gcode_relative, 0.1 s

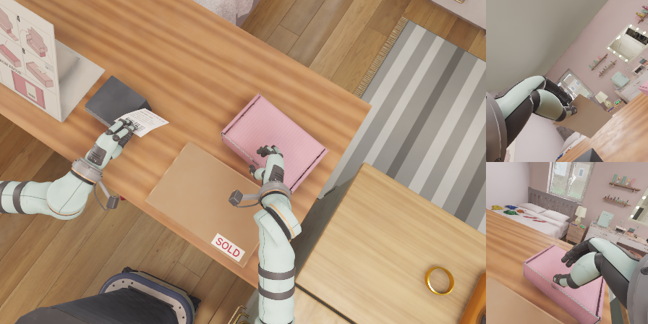R 665 -217 158, 21 51 -84, 98 -14 15, 26, tips 13 20 105, 17 59 106, 4 59 105. L 615 72 182, 83 -15 -53, -52 10 -85, 0, tips 13 -33 104, 17 -44 104, 3 -43 105. Base. Camera 446 -252 976, 24 8 -97, 39 -92 2

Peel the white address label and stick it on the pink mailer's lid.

T1 G91 G1 X-0.8 Y0.7 Z0.7 A0.0 B0.0 C0.0 S26.6
T2 G91 G1 X-0.8 Y0.7 Z0.4
M100 (base) 2.7 -1.3 -0.3
